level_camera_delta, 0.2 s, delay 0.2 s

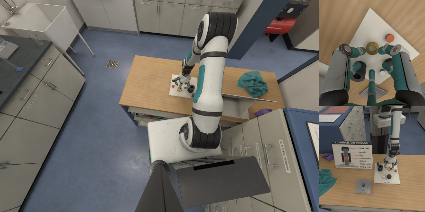R 199 852 576, 0 100 0, 46 0 89, 59, tips 0 -38 147, 36 -12 147, 22 30 147, -22 30 147, -36 -12 147. Base. Camera 934, 0 92 40, 100 0 0

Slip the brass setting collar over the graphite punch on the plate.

R489531495500500501499t500501500i500500500m500500500r500500500l500500500 B500500500
